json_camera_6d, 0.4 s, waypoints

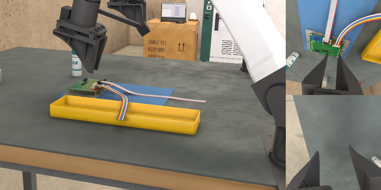R -1 -212 1147, 2 97 25, -12 25 -96, 75. L -111 -64 846, -25 88 41, -24 35 -90, 25. Camera 260, 3 -95 -30
{"right": {"position": [-0.001, -0.212, 1.147], "rotation": [0.993, 0.009, -0.121, -0.119, 0.251, -0.961], "gripper": 0.075}, "left": {"position": [-0.111, -0.064, 0.846], "rotation": [0.938, 0.322, -0.128, -0.243, 0.350, -0.904], "gripper": 0.025}}

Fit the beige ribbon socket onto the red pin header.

{"right": {"position": [-0.001, -0.212, 1.147], "rotation": [0.993, 0.009, -0.121, -0.119, 0.251, -0.961], "gripper": 0.075}, "left": {"position": [-0.111, -0.106, 0.834], "rotation": [0.915, 0.394, -0.086, -0.252, 0.390, -0.886], "gripper": 0.025}}
